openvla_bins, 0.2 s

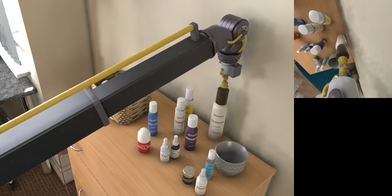R 250 -38 863, 4 81 58, 84 -34 42, 40. Camera 667, 0 -83 -56

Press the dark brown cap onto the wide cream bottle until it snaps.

127 115 118 141 141 108 255
